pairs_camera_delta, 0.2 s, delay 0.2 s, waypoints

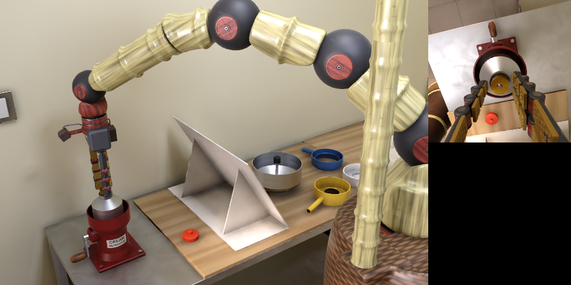R -293 115 1309, 4 91 42, -38 -38 84, 43. Camera 1656, -3 -90 -43

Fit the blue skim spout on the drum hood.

position x=+49 y=-60 z=+10 rotation rx=+0.1 ry=-5.8 rz=-2.2 grip=+40
